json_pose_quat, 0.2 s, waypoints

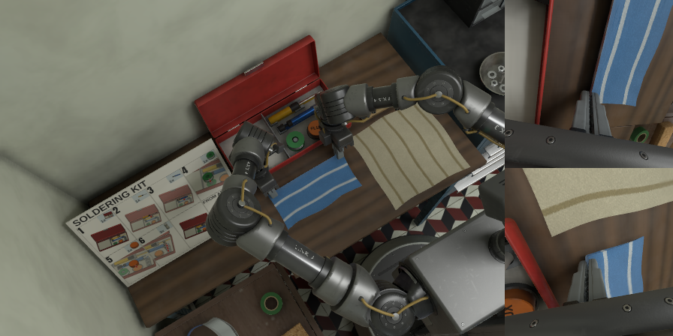R 498 93 23, -34 8 -94, -94 -1 34, 2. L 496 319 25, -34 -8 -94, -94 -1 34, 2. Base. Camera 76 415 1428, 35 -6 -94, -49 -86 -13
{"right": {"position": [0.498, 0.093, 0.023], "rotation": [0.096, 0.695, -0.697, -0.149], "gripper": 0.002}, "left": {"position": [0.496, 0.319, 0.025], "rotation": [0.151, 0.704, -0.687, -0.095], "gripper": 0.002}, "base": [0.000, 0.000, 0.000]}

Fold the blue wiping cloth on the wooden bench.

{"right": {"position": [0.500, 0.092, 0.021], "rotation": [0.099, 0.695, -0.698, -0.146], "gripper": 0.012}, "left": {"position": [0.498, 0.321, 0.022], "rotation": [0.148, 0.705, -0.687, -0.098], "gripper": 0.017}}
